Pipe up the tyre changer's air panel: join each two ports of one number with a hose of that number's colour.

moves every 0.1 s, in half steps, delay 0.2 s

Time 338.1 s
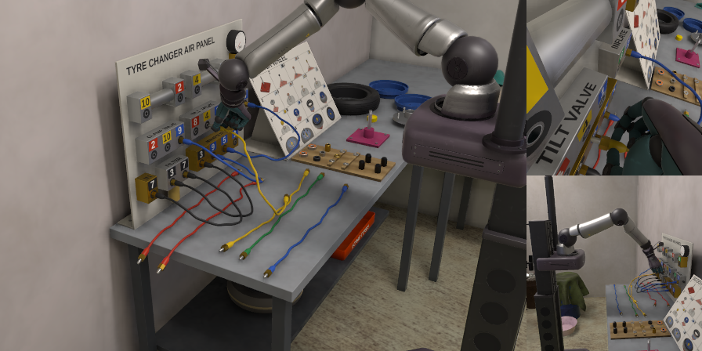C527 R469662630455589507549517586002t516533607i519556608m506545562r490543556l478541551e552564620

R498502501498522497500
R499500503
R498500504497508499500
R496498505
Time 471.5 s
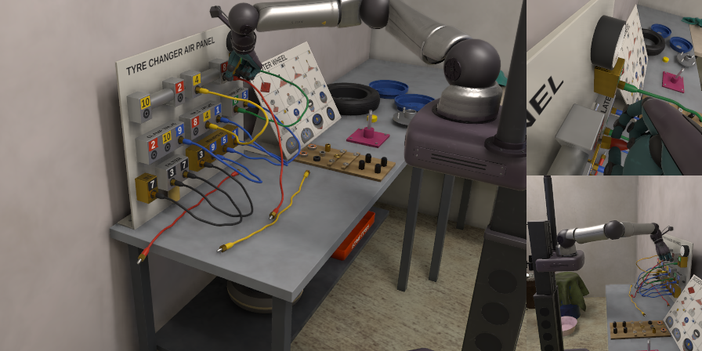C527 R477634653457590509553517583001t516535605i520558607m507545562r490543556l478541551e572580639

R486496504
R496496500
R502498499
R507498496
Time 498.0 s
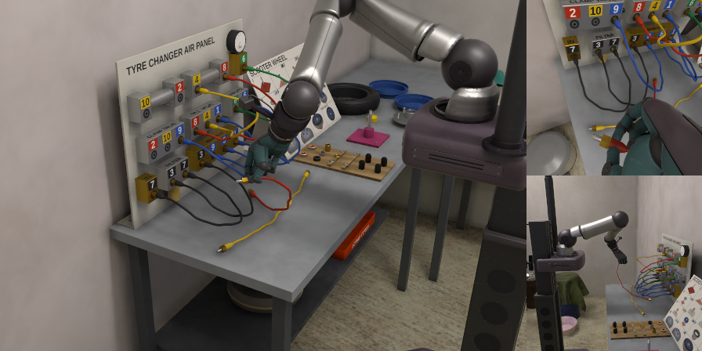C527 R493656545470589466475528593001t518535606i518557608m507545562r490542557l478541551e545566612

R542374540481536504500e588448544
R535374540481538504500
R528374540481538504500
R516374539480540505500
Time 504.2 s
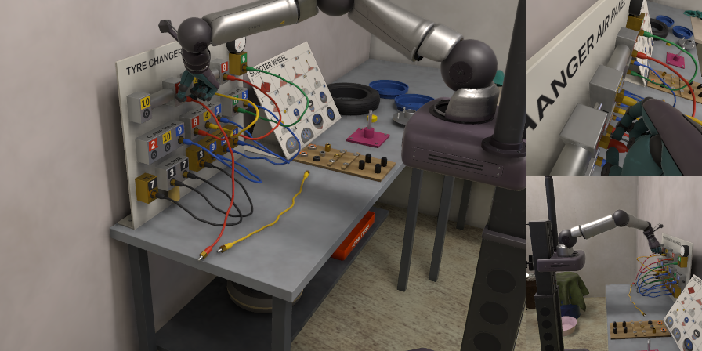C527 R450633608456590508552517584003t518533606i518558608m507545562r490542556l478541551e542566608

Rt500499500i499503500m499499508r500499507l501498506
Rm499500506l500500503
Ri500499500m500500505r500500504l500500503
Rt500501500m500500503l500500502
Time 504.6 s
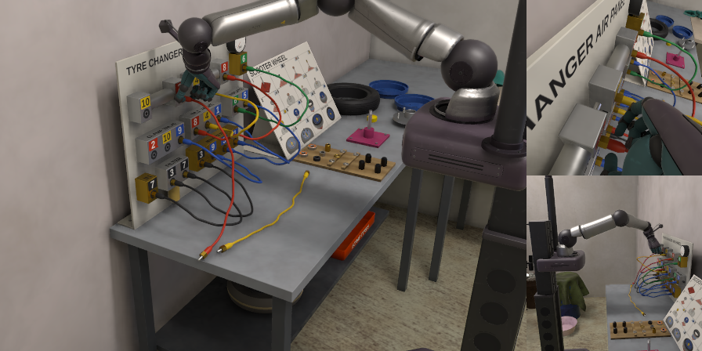C527 R451633608456590508552517584013t517527606i517566607m507543569r490541561l478540555e542566608

Rm500500502r500500502
R504498500
R515490494499496498500l501500501e508498509
R529482486501490497500
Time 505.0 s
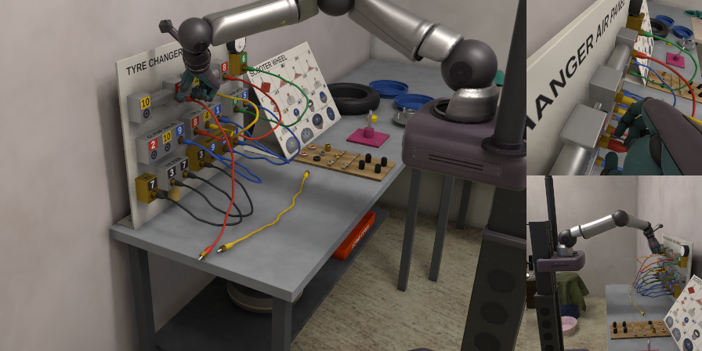C527 R451633608456590508552518584011t517528606i517566608m506543574r490540565l478540558e542566608

R548474467502482496500
R559474447504472495500
R559486426506464494500
R550502411509458495500
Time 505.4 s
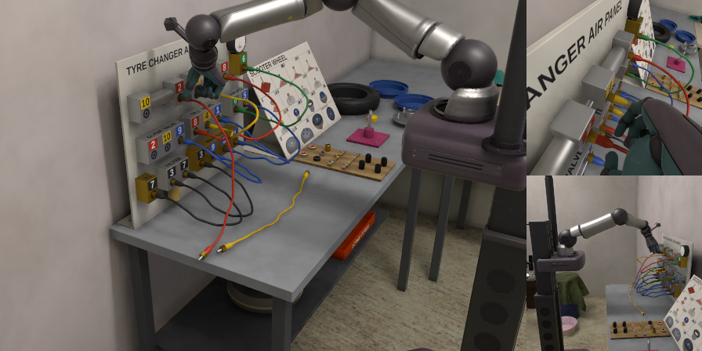C527 R456631605457590506546516587011t517529606i517566608m506543574r490540566l479540559e545564611

R535520401509456495500
R521534393507454496500
R512548389504454495500e474516478
R508560389503454494500e466528478
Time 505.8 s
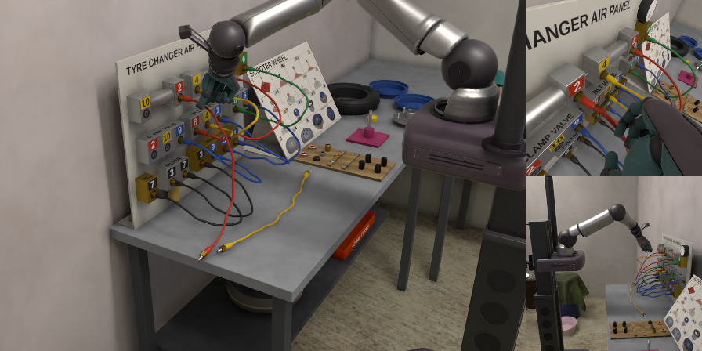C527 R463631589459591500524510597011t517529606i517566608m506543574r490540566l479540559e549557611

R504570396503454494500e463538475
R502578404503454494500
R500588412503454494500
R499594418503454494500
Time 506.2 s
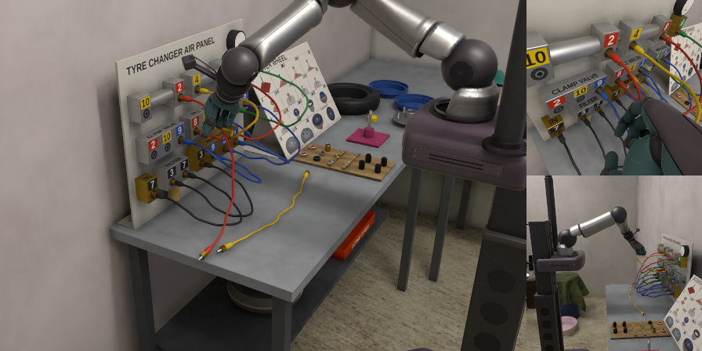C527 R464642570464593492497508600011t517529606i517566608m506543574r490540566l479540559e544561607

R499598422503454494500
R498602425505454493500
R496604429506454494500e463562464
R494608430508454493500e464568461
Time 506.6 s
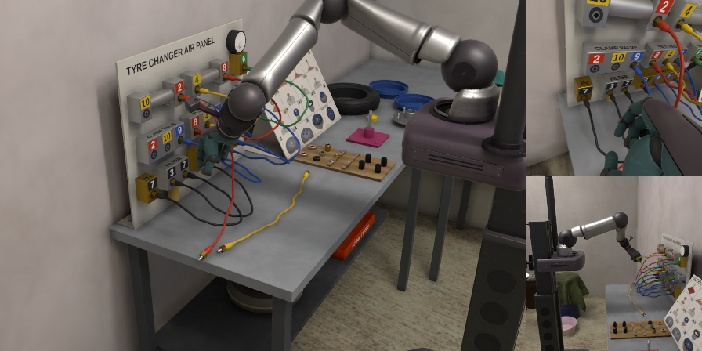C527 R464659555471595485469506595011t517529606i517566608m506543574r490540566l479540559e537569602

R494610430507454492500e466570457
R493610432508454491500e468572454
R491610433509456492500e472576452
R489610442510456494500e475576450
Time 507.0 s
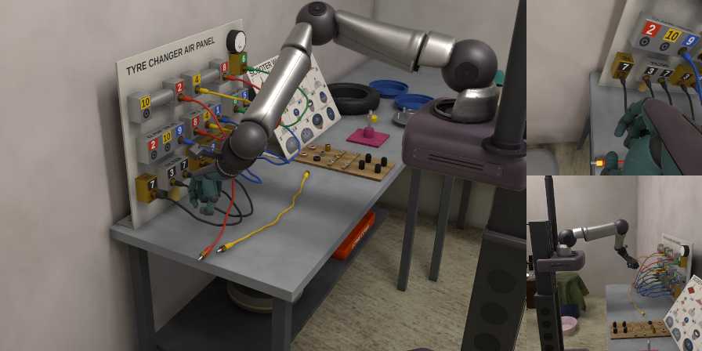C527 R463676544479596482447504585011t517529606i517566608m506543574r490540566l479540559e531580595

R484608468511460496500
R483596503511464498500
R505564548507476500500
R532530579
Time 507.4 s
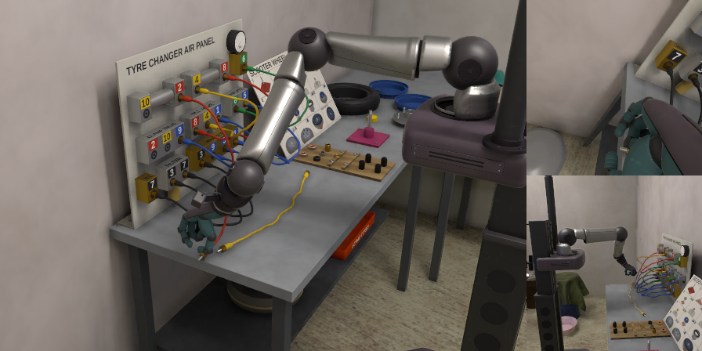C527 R460698533490598485425502566011t517528606i517566608m506543574r490540566l479540559e526593586

R546506587501498502500
R542498573
R528498544
hold
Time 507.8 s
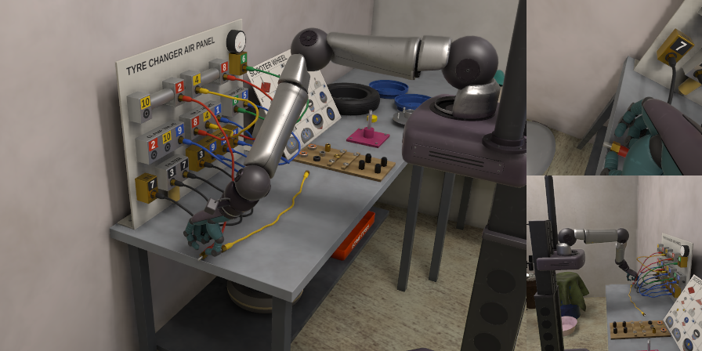C527 R465704546490599486420500560011t517528606i517566608m506543574r490540566l479540559e528595592

R506498506
hold
hold
R500510500
R500520500499500503500
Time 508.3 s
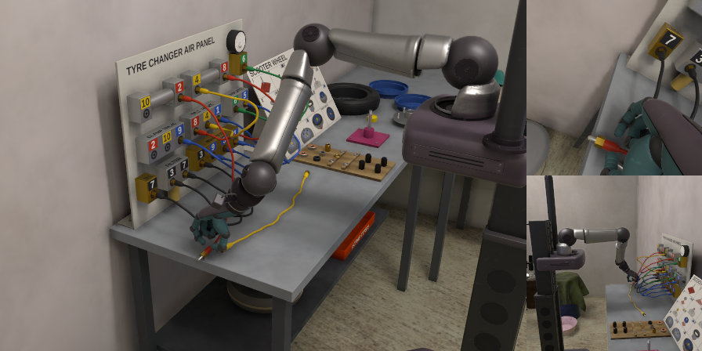C527 R467704549490599487421500561011t517528606i517566608m506543574r490540566l479540559e530593596

R499528498
R497524499
R499516498
hold
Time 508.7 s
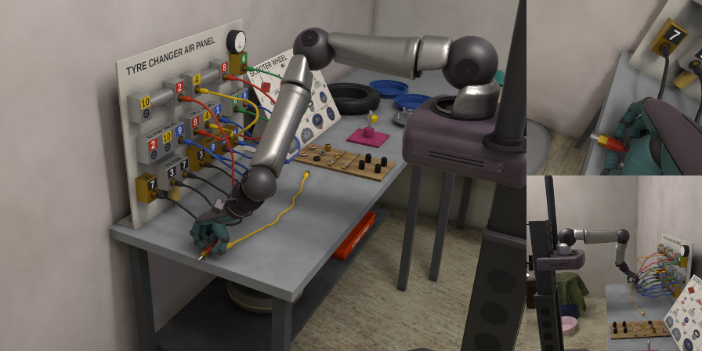C527 R466708549489598486421500561011t517528606i517566608m506543574r490540566l479540559e529595596

hold
hold
Rt500505500i500495500
hold
hold
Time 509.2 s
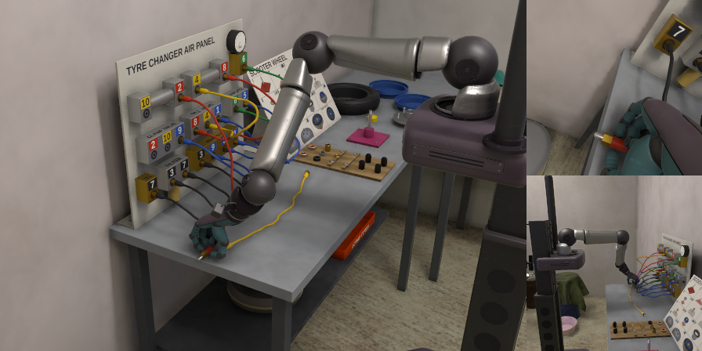C527 R466709549489598486420500561011t517528606i517566608m506543574r490540566l479540559e529597595

Ri500495500
Rt500501500
Rt500502500i500499500
Rt501503497i501496497m500500499r500500499
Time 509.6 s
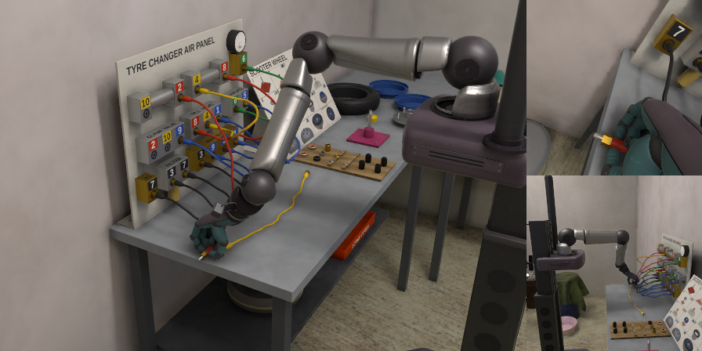C527 R466709549489598486421500561004t517533606i518561608m506543574r490540566l479540559e529597595

Rt501509494i502490494m500500497r500500497l500500498
Rt502513492i503486491
Rt502514493i503486492m500500497r500500497l501500497
Rm500500497r500500497
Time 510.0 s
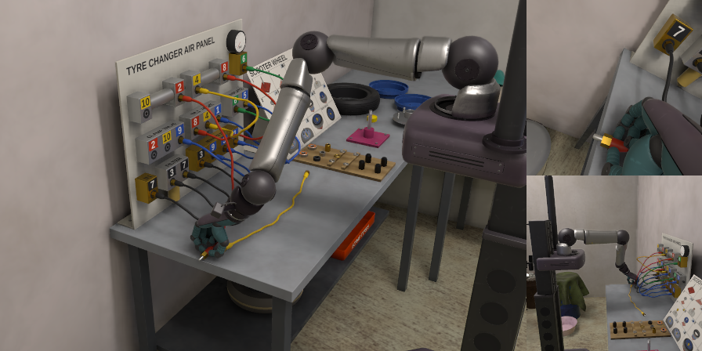C527 R466709549489598486421500561002t518534605i518558607m506543573r490540565l479540559e529597595

Rm500500497l501501498
Rm500500497r500500497l500500498
Rm500500497l500500498
Rm500500497r500501497l500500498
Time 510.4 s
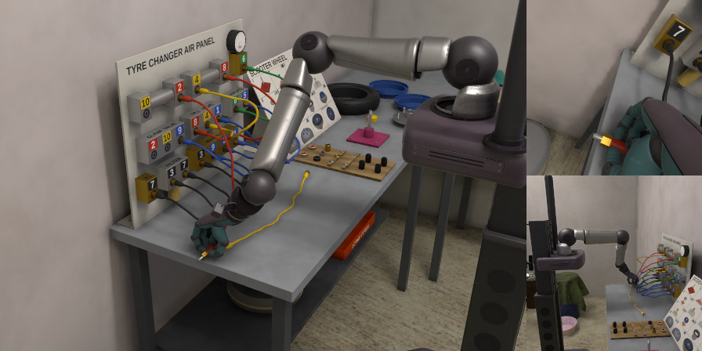C527 R466709549489598486421500561001t518534606i519557607m506543569r490540561l479540556e529597595

hold
R503494501m500501497r500501498l500501498
R503478501500504500500
R503458498498508501500r500501498
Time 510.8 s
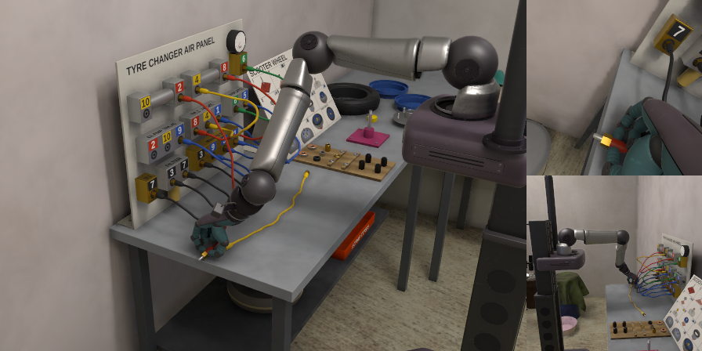C527 R466709549489598486421500561001t518535606i519557607m506543565r490541558l479540553e529597595

R505428497498520501500
R510408497496530500500e505448509
R511400498496538500500e505446504
R511406503495542503500e506458506
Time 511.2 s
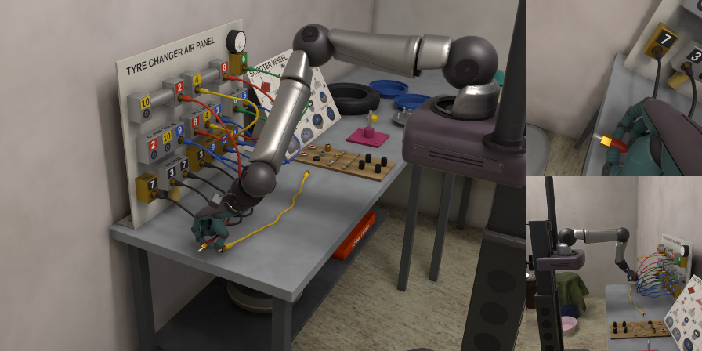C527 R466701549488598486425500566001t518535606i519557607m506544563r490542556l478541552e529593595

R506418510495544503500e503462498
R501424518495546503500e503466498
R496430525495548503500e503470498
R492432530496548505500e505480504
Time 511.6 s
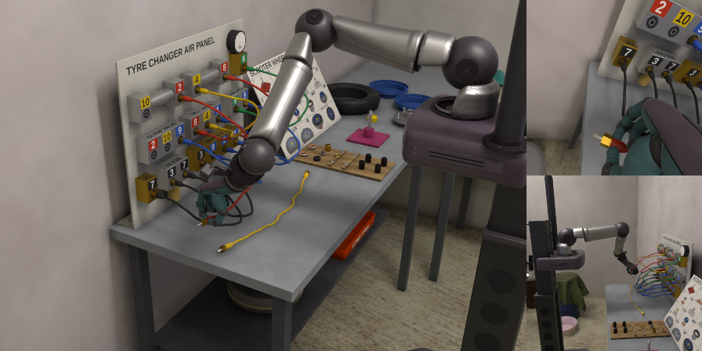C527 R467686549483598487444501583001t518535606i519557607m506544563r490542556l478541552e530585596

R489438537494546506500e506482506
R485440541494546506500e508482509
R483442547492546507500
R481446548491546508500
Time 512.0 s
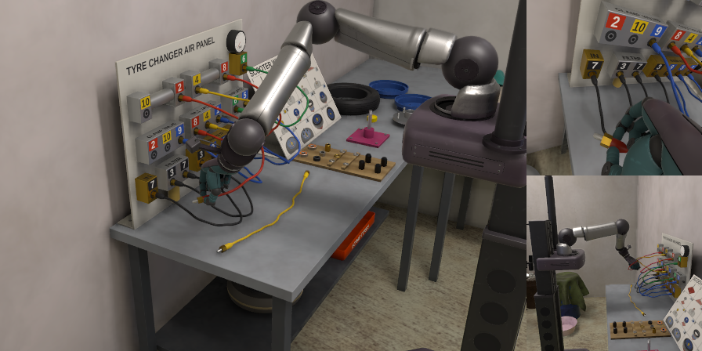C527 R465674555477597489470503595001t518535606i519557607m506544563r490542556l478541552e531580597

R478450550492546509500
R474456547492546509500
R470462545492546509500
R467468542492546509500
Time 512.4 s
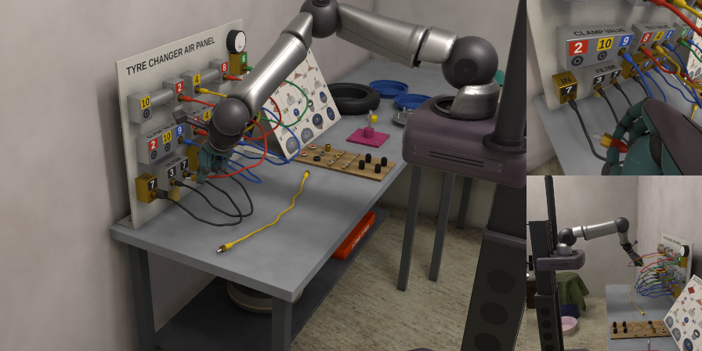C527 R461665563469595492497508600001t518535606i519557607m506544563r490542556l478541552e533577599

R462474543493544511500
R457480541494544510500
R448490542495544512500
R441502541497542511500
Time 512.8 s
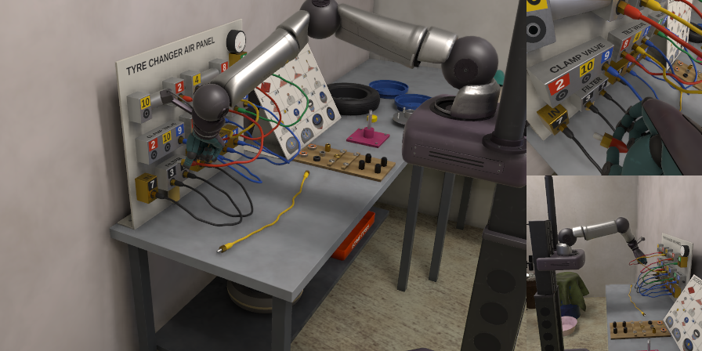C527 R454660571462592497524513596001t518535606i519557607m506544563r490542556l478541552e532577598

R441514539499536510500
R449518532500528507500
R468512521501516506500
hold
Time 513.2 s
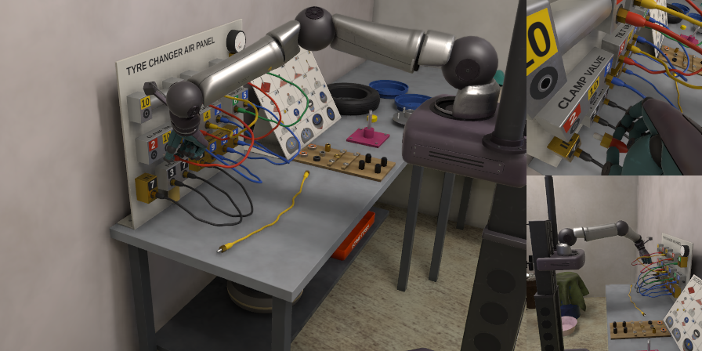C527 R443661578457590505545517588001t518535606i519557607m506544563r490542556l478541552e529583592

R498498504
hold
hold
R499500503500498500500
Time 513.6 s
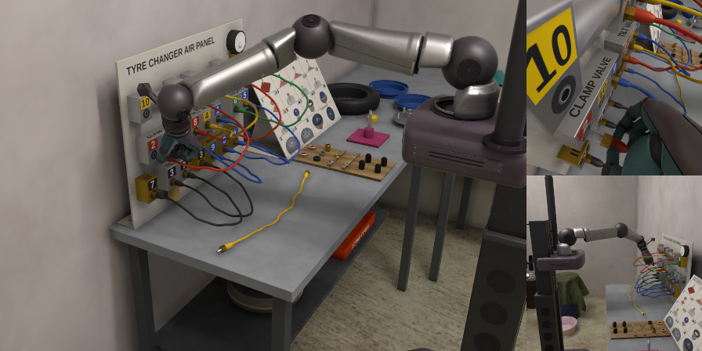C527 R440662580456589508549517585001t518535606i519557607m506544563r490542556l478541552e527586588

R498502504500496500500
R494502506
R494500506
R494498506
R496498505
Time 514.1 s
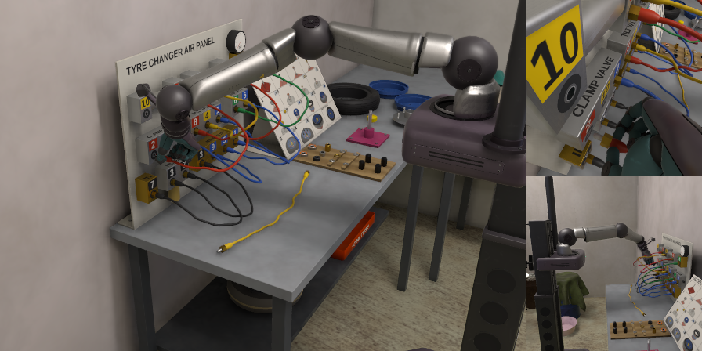C527 R439663580456589507548517586001t518535606i519557607m506544563r490542556l478541552e527587588

R496498505
R496498505
R495496507
R493494508
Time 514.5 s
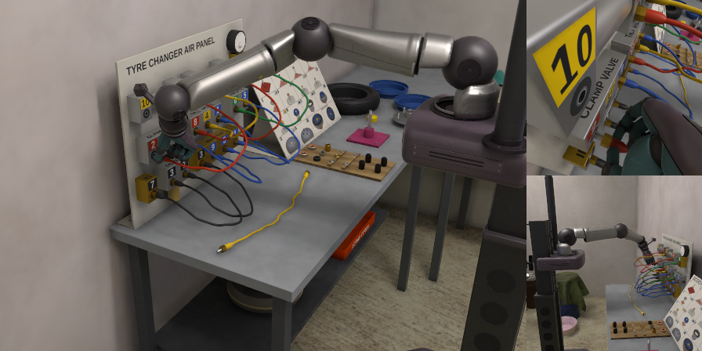C527 R438663581456589507548517586001t518535606i519557607m506544563r490542556l478541552e527588587

R490492510
R485494511
R482492513
R480492514
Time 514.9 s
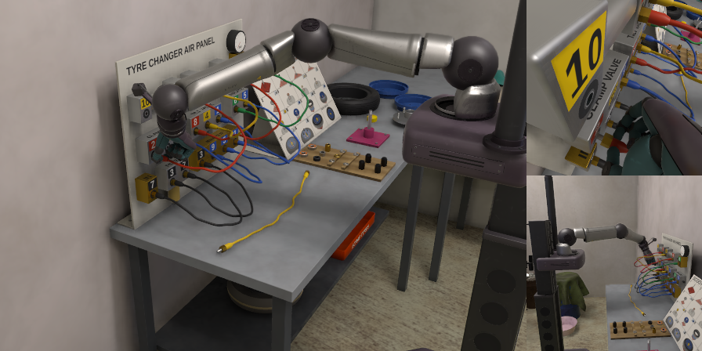C527 R437663582456589507548517586001t518535606i519557607m506544563r490542556l478541552e526588586

R477492516
R473490518
hold
R479494512
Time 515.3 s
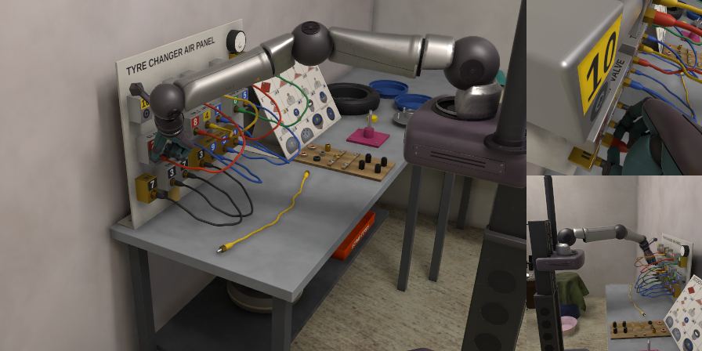C527 R436663582456590507548517586001t517536605i518558607m506544563r490542556l478541552e526590584

R487496510
R497496506
R505496504
R508498502500498500500
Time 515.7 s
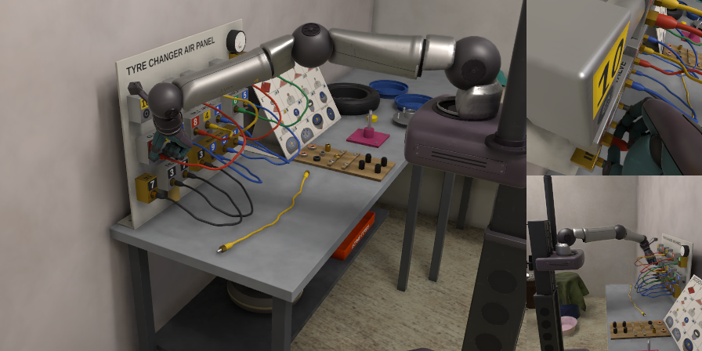C527 R435662582456590507548517586001t517536605i518559606m506544563r490542556l478541552e525590583

R510498501
hold
hold
hold
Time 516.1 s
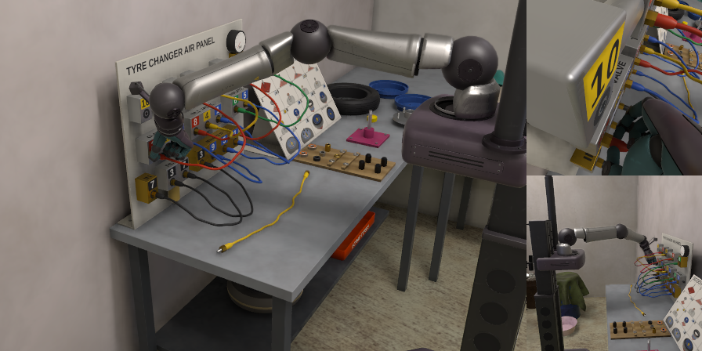C527 R435662583455589507547517586001t518535605i519558607m506544563r490542556l478541552e526588586

Rt501511494i502490495r500501500l500501499
Rt500504498i501496498l500501500
Rt500499500i500501500r500499500l500500501
Rt500496501i499503500r500499500l500499501
R504498500t500495501i499505500
Rt499494500i499507500m500499505r500499502l500500502
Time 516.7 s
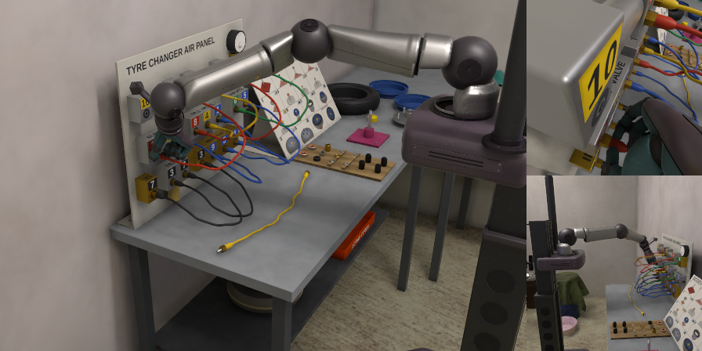C527 R435662583456589507547517586002t518534606i519558607m506544563r490543556l478542551e526588586

Rt499497500m500500506r500499506l501498505
Ri499503501m500501507l501499504
Ri500500501m500500506l500500503
Rt500501500m500499505r500500502l500500502
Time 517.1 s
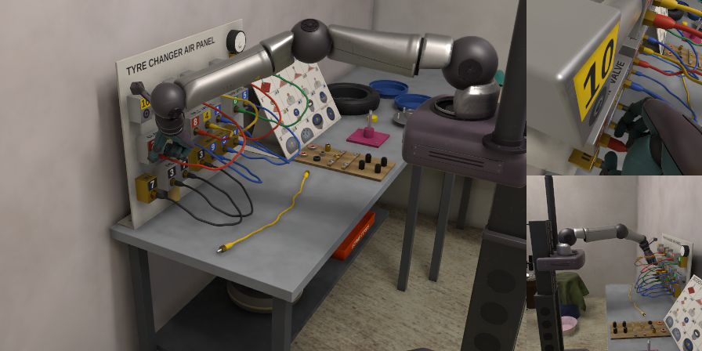C527 R436662582456589507547517586012t518528607i518565607m506544567r490541559l478541554e526588586

Rr500500502
hold
R504496500r500500502l501500501
R515490494501498502500r500500502
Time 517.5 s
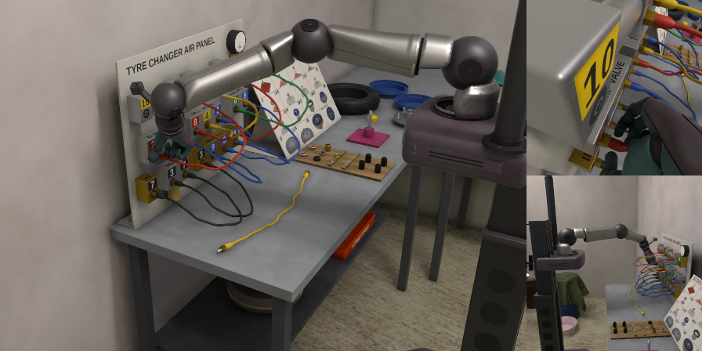C527 R436662582456589507547517586011t518528607i518565608m506543574r490540564l478540558e526588586

R530482485501494502500l500500501
R553474467501486502500
R571472452501478502500e527452554
R579478433503468501500e525456548
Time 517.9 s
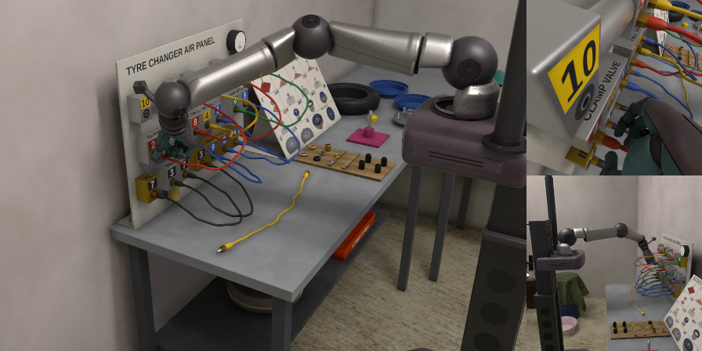C527 R438661581455589506545517588011t518529607i518565608m506543574r490540566l479540559e527586588

R579488424504460502500
R572498421504454502500
R569508419505452501500
R563518422505452501500
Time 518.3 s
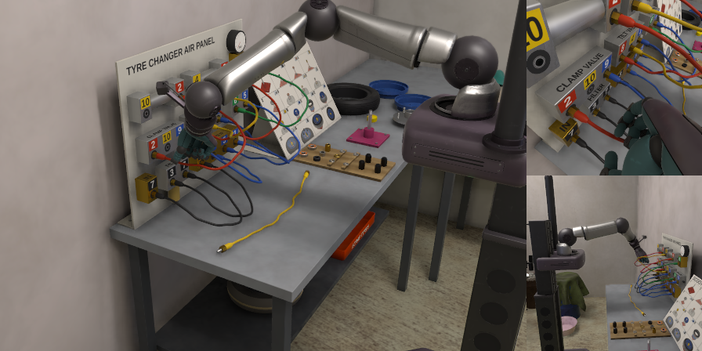C527 R451657569453588499527516595011t518529607i518565608m506543574r490540566l478540559e531578596

R560528419505454501500
R554538422506454503500
R550546423506454503500
R544556424507454505500e485524478
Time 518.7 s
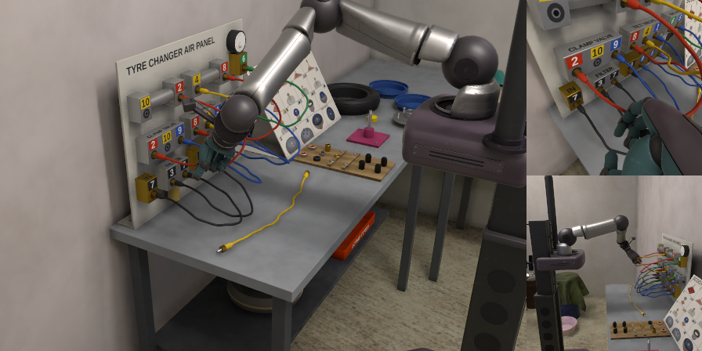C527 R460660556454588490502513599011t518529607i518565608m506543574r490540566l478540559e533574598

R536564426507454505500e482532473
R524576430507452505500e479544468
R514584436507452505500e479550468
R505592444507452505500e481556472
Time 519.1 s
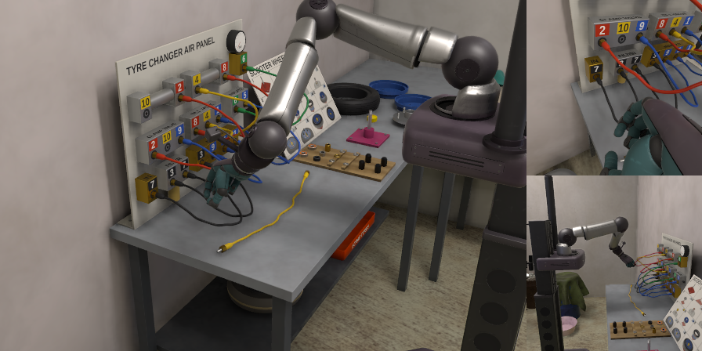C527 R468671541456588480471507595011t518529607i518565608m506543574r490540566l478540559e531577594

R496596454506454506500
R489600460505454504500
R484600472505454504500
R481596499502460503500
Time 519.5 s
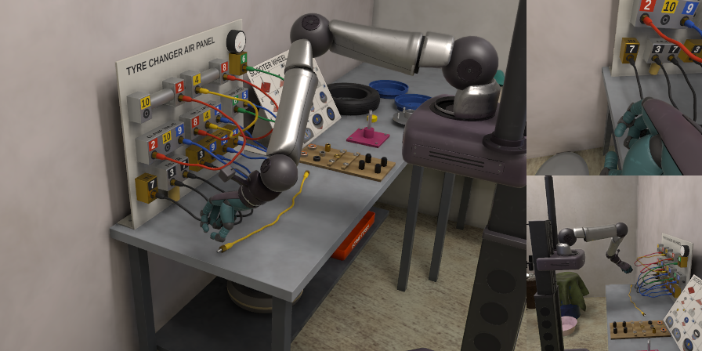C527 R469687531461588472445502584011t518529607i518565608m506543574r490540566l478540559e527586589

R484586532499470503500
R509558571e521532560
R538528601498492501500
R561506613
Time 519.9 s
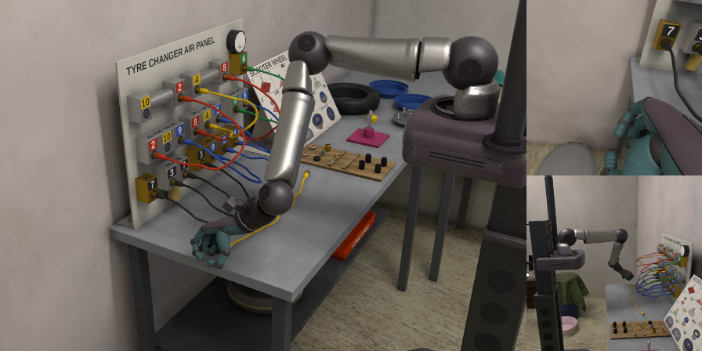C527 R466704531467587465428500569011t518529607i518565608m506543574r490540566l478540559e526596587

R564498611
R557498594
R544498572
R528498544
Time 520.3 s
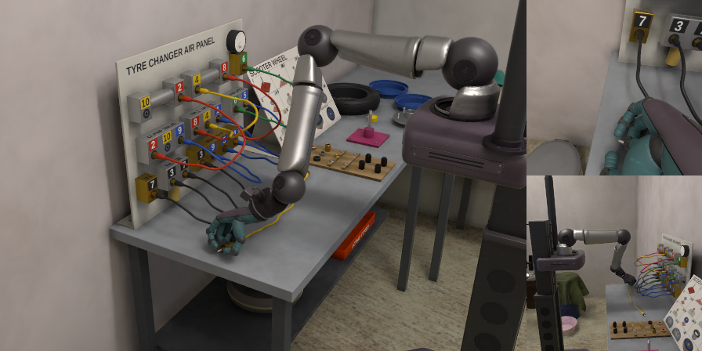C527 R474706547467587464426500567011t518529607i518565608m506543574r490540566l478540559e533595602

hold
hold
hold
hold
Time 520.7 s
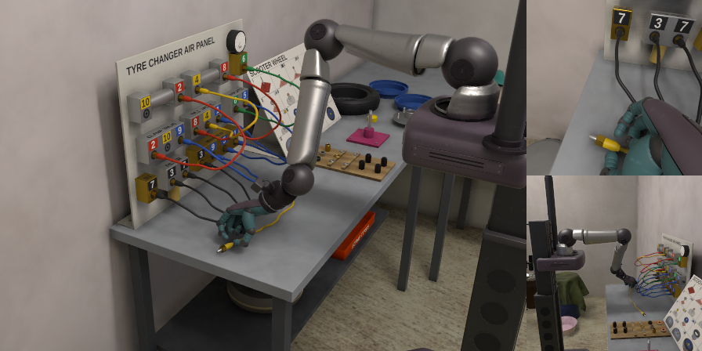C527 R479706557467587463426500567011t518529607i518565608m506543574r490540566l478540559e537593610

hold
R501498502
hold
hold
R501498502
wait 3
R498508497501504502500
R494518494503506501500
R491524492502506499500
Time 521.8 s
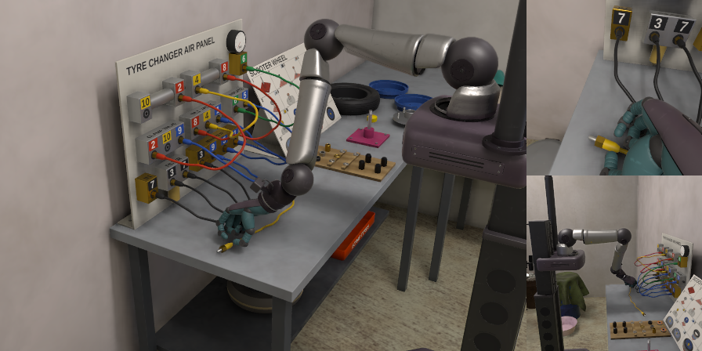C527 R479706557467587464426500568011t518529607i518565608m506543574r490540566l478540559e537593610

R491522492502504499500
R495514496
R499506498
hold
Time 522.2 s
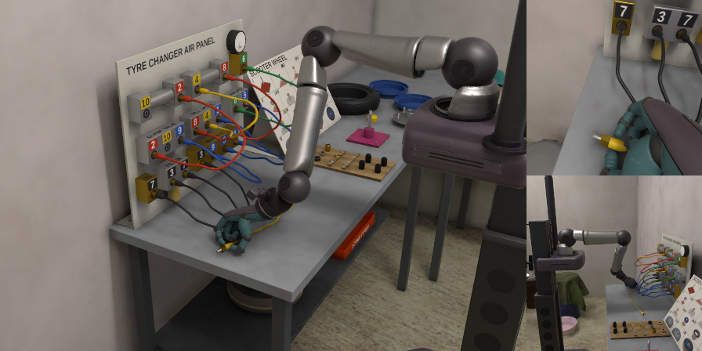C527 R477710556466588466428500570011t518529607i518565608m506543574r490540566l478540559e535597607

hold
Rt500505500i501495500
hold
R503502501i500495500
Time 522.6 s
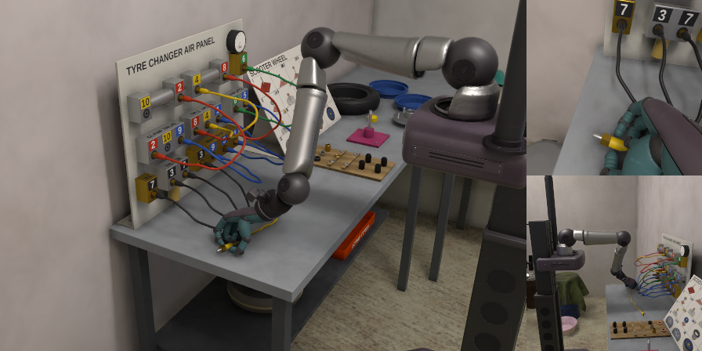C527 R477711556466588466429500570010t518529607i518565608m506543574r490540566l478540559e535597606

Ri500495500
Ri499499500
Rt499498500i500499500
Rt500505497i501493497m500500499r500500499l501500499
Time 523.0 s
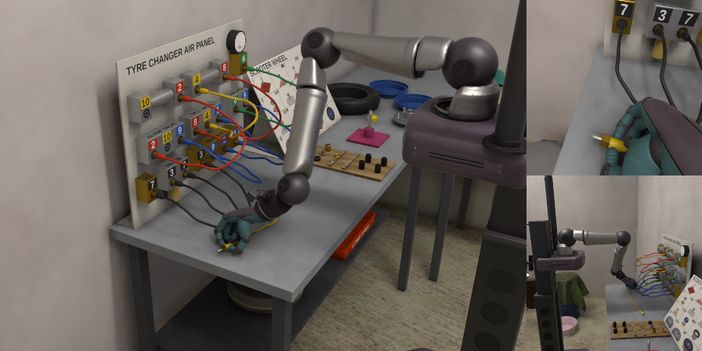C527 R477711556466588466429500570003t518533607i518559608m506543574r490540566l478540559e535598606

Rt501511494i503488493m500500497r500500497l501500498
Rt501515492i503485491m500500497l501500497
Ri502486492m500500497r500500497
Rm500500497r500500497l500500498
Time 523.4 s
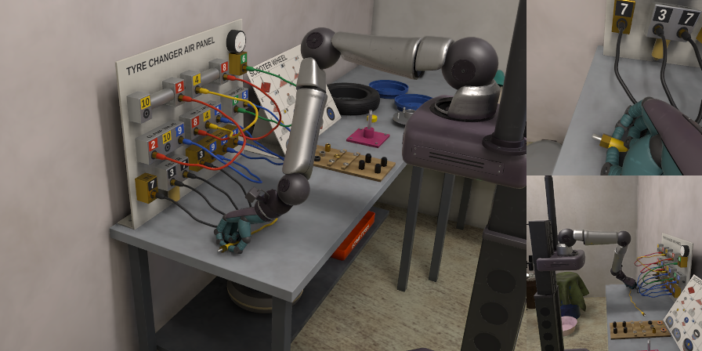C527 R477711556466588466429500570001t518534605i520557607m506543572r490540564l479540558e535598606

Rt501514493m500500497l500500498
Ri501486492m500500497r500500497l500501498
Ri501485492m500500497l500501498
Rm500500497r499501497l500501498
hold
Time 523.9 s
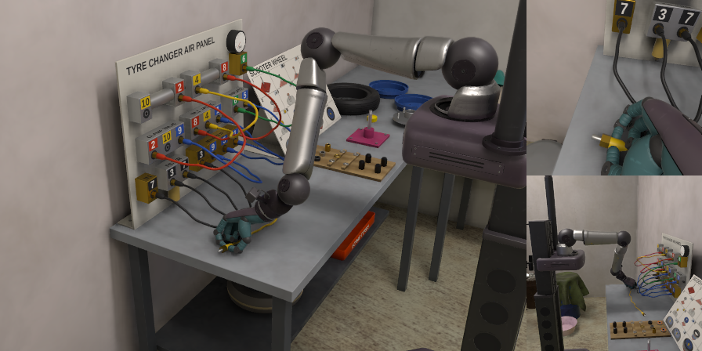C527 R477711556466588466429500570000t518535605i520557607m506543568r491540561l479540555e535598606

Rt501515492m500501498l500501498
Rr500501498
R498494492
R490486478m500501499r500501499e493496488
R474478455t501513493i501486492r500502499e484494472
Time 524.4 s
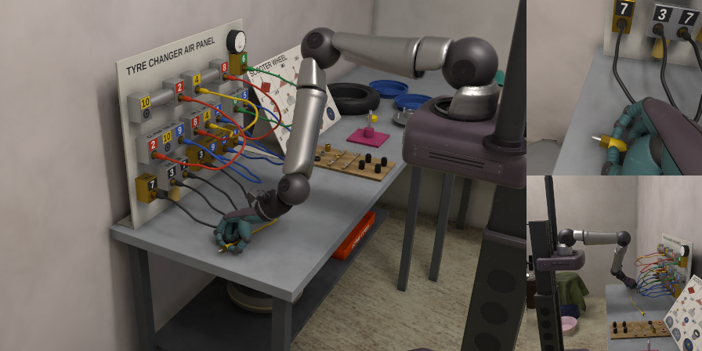C527 R477711556466588466429500570001t518535606i520557608m506544564r490541557l478542551e535598606

R460476431t501509496i500490495m500501499l500500499e475498450
R450478409t501507497i500492496e467502431
R447480392e462508411
R465480388500500496500e467502415
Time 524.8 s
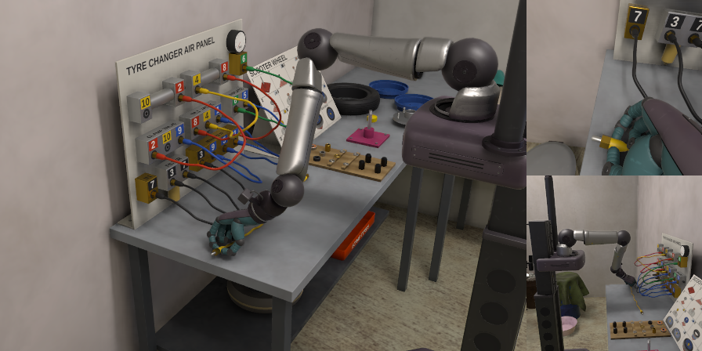C527 R473708549466588466429500570002t517535606i519557608m506545563r490543556l478542551e532597602

R501468393498498489500
R539448412499502482500
R573428439503512477500
R589414467507522473500
